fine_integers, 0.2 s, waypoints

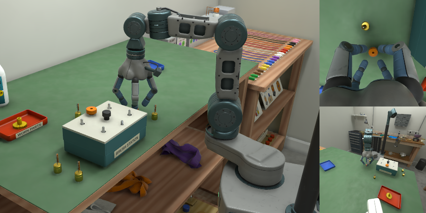R 503 -44 1102, 0 0 -100, 94 33 0, 47, tips 0 -33 157, 33 0 157, 0 33 158, -34 0 157. Base. Camera 150 1064 1653, 21 -87 -44, -97 -26 5
50255,-4435,110179,-18200,-25561,27,4698,0,-3283,15694,3283,0,15710,0,3315,15758,-3391,0,15703,0,0,0

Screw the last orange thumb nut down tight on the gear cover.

50271,-4392,110267,-18258,-25527,51,4686,0,-3287,15691,3294,0,15705,0,3286,15750,-3358,0,15702,-1,0,0
